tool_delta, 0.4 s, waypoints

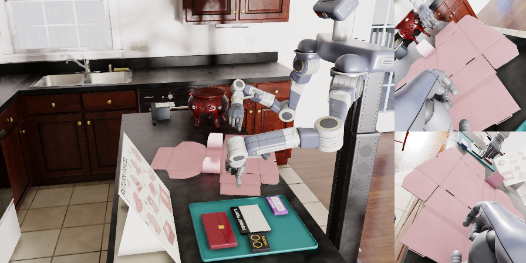R 207 707 1772, -1 100 -9, -11 -10 -99, 28, tips 16 17 106, 16 77 107, 6 44 74, -10 40 66, -21 39 60. L 150 707 1244, 0 100 9, -10 9 -99, 28, tips 16 -17 107, 16 -77 107, 6 -43 74, -10 -40 66, -21 -39 60. Base. Camera 750, -1 37 93, 100 2 0

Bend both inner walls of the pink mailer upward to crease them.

R503474534501500500501t499500500i500500500m500500500r500500500l500500500 L503526535499500500499t500500500i500500500m500500500r500500500l501500500 B500500500
